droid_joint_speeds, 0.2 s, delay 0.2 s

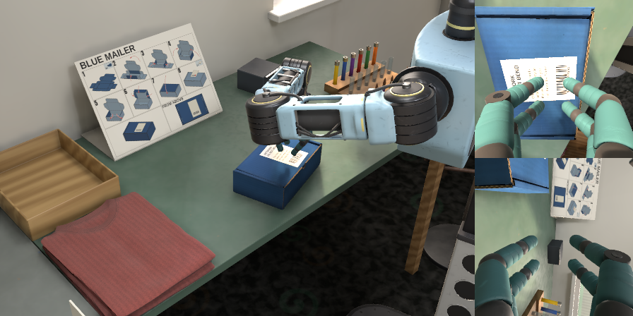R joints -42 46 -30 134 104 50 -83, 355 -203 926, 97 0 -24, 24 0 97, 39, tips 18 -28 131, 19 28 131, -19 27 131, -19 -28 131. L joints 76 14 -94 93 75 -82 79, 418 -17 911, 1 -1 -100, -100 1 -1, 23, tips 18 19 131, 19 -20 132, -19 -21 133, -19 19 131. Torso joints 758. Base. Camera -128 1197 1807, 41 -70 -58, -86 -51 0

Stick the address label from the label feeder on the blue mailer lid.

[0.00, 0.00, 0.01, 0.00, 0.00, 0.00, 0.01, 0.65, 0.000, 0.000, 0.000, 0.000, 0.000, 0.000, 0.000, 0.000, 0.000, 0.000, 0.000, 0.000, 0.12, 0.80, 0.00, 0.56, 0.11, 0.00, -0.24, 0.80, 0.000, 0.000, 0.000, 0.000, 0.000, 0.000, 0.000, 0.000, 0.000, 0.000, 0.000, 0.000, 0.000, 0.000, 0.000, 0.00]
